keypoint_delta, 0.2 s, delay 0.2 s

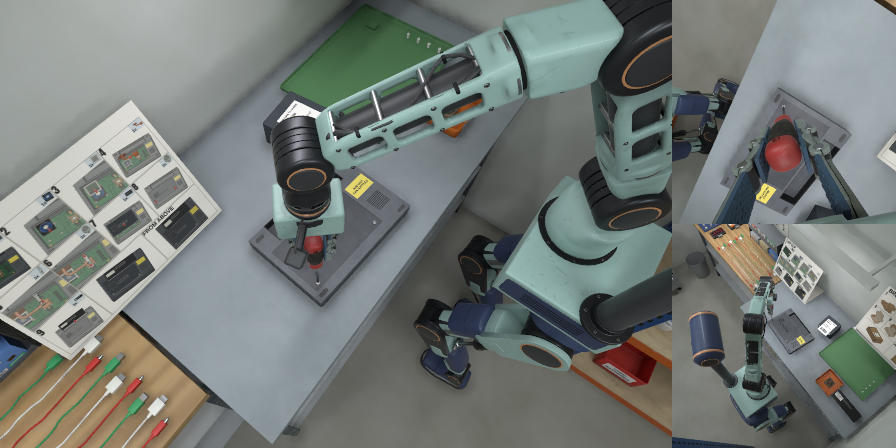R -35 687 292, 1 100 0, -99 1 -10, 31. Base. Camera 884, 0 89 45, 100 0 0

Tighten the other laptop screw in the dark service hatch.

R498499499478501526522500474 B500500500
